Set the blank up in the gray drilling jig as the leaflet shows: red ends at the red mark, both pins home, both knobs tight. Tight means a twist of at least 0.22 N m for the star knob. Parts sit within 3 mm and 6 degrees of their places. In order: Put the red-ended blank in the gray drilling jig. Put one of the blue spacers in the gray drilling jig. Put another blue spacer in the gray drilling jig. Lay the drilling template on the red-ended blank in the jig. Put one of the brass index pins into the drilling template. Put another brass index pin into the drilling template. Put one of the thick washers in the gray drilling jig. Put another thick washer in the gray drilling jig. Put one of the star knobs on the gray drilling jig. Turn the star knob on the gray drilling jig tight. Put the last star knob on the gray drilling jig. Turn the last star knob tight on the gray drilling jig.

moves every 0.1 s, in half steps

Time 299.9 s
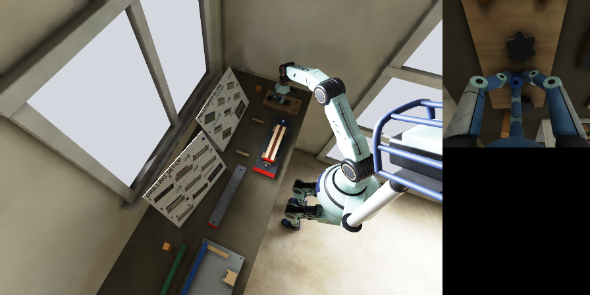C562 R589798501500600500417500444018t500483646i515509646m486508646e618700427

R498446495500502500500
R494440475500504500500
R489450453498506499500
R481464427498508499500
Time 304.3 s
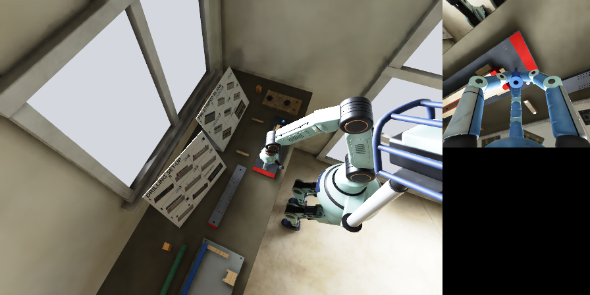C562 R555791379500600500400500492018t500483646i515508646m486508646e613665368

R500510500i490494495m509492495
R500512500
R500512500
R500510500
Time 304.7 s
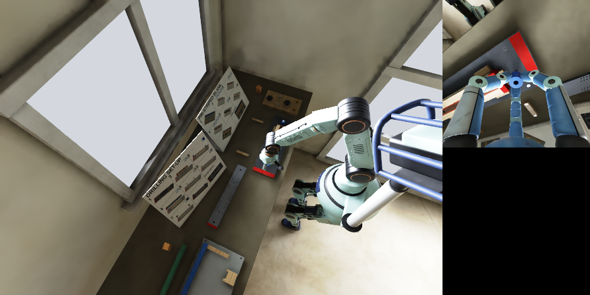C562 R555793379500600500400500492018t500483646i515508646m485507646e611666368

R500510500
R500510500
R500510500
R500512500
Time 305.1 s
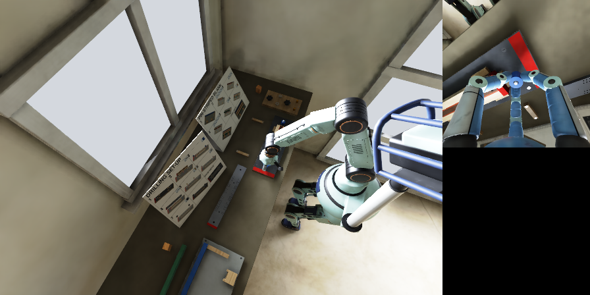C562 R555795379500600500400500492018t500483646i515508646m485507646e610667368

R500512500
R500512500
R500510500
R500510500
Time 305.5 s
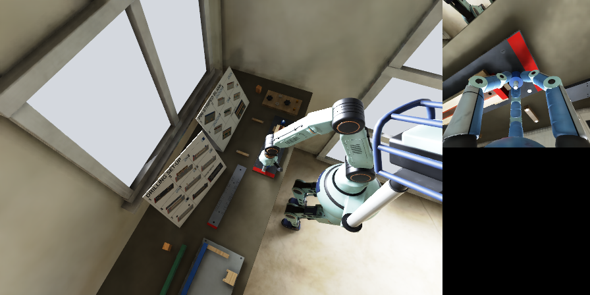C562 R555798379500600500400500492018t500483646i515508646m485507646e608668369

R500510500
R500512500
R500508500
R500500500
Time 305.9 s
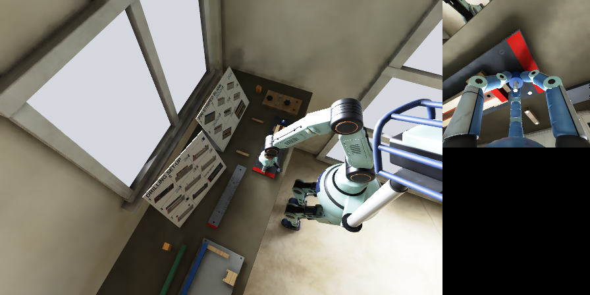C562 R555799379500600500400500492018t500483646i515508646m485507646e607668369

hold
hold
R500500500
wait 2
Rt500507497i494495497m507496496
R500502500500502500500t500502499i499499499m502499499
R500500500500504500500t500498500i501501500m499501500
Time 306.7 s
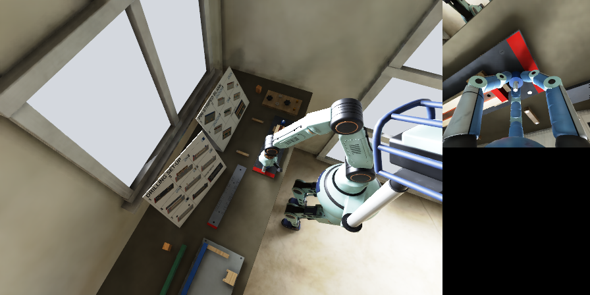C562 R555799379500600500400500492019t500482646i515509646m485508646e607668369

Rt500496500i503502500m497501500
R500500500500502500500t500495500i505503500m494503500
Rt500495500m494503500
Rm496503500
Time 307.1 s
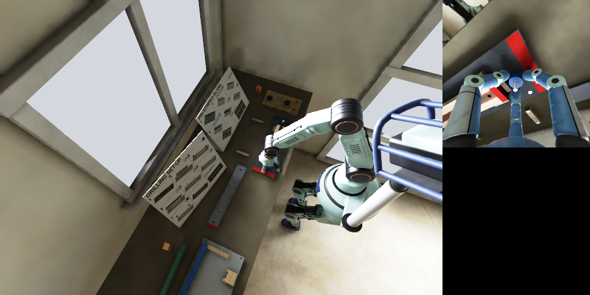C562 R555799379500600500400500494030t500477646i520511646m480511646e607668369

hold
R500496500t500494500i506503500m495504500
R500474500t500482500i516509500m485509500
R496452498t500472500i525515500m476514500
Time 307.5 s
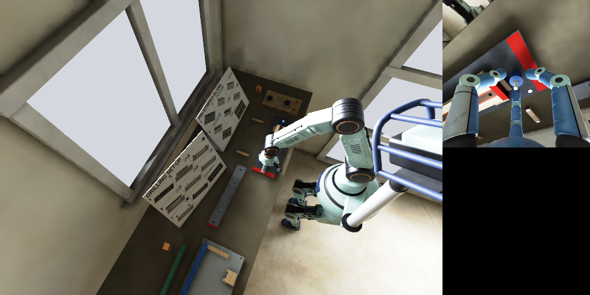C562 R555797379500600500400500494046t500468646i526515646m473515646e609667369

R482450487500506500500i520512500
R459458474500512500500t500488500
R433474458500516500500m495503500
R417486446500520500500
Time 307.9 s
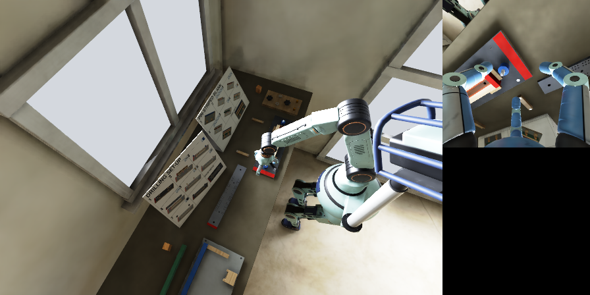C562 R546788374500600500400500502090t500447647i546526646m454526647e610666366

R408496442500524500500
R408500442500526500500
R411500441499528502500
R411500441499528502500
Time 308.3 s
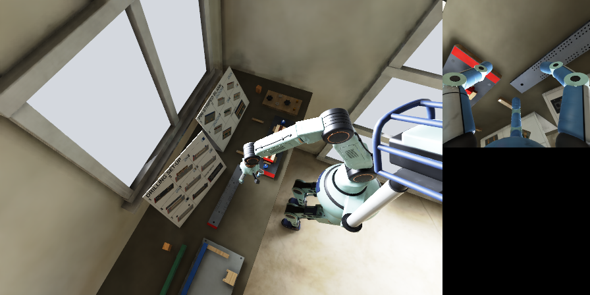C562 R526787361500600500402500521091t500446647i546527646m454527647e597674362

R408502442499526502500
R408502442499526502500
R415506445499524502500
R427512453499518502500
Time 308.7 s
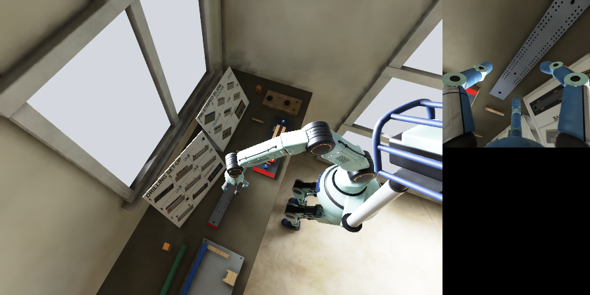C562 R507787349501600500408501540091t500446647i546527646m454527647e584686356

R445520466499514502500
R468524479499508502500
R486522491499504502500
R496516498
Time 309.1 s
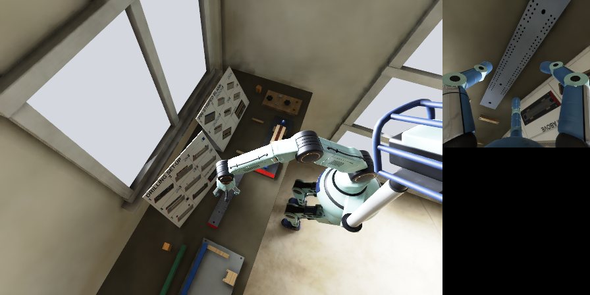C562 R498792344500600500412501547091t500446647i546527646m454527647e577695353

R502510501
R502508501
hold
R500504500
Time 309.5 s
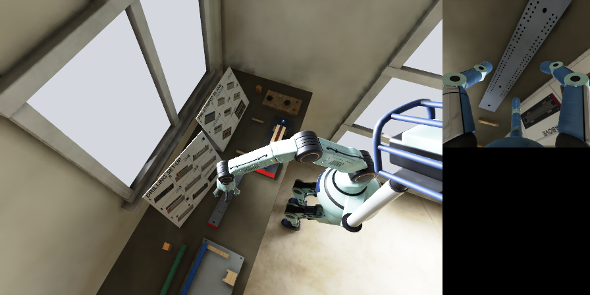C562 R499794344500600499412500547091t500446647i546527646m454527647e577695353

R500502500
hold
hold
R494506495502498501500
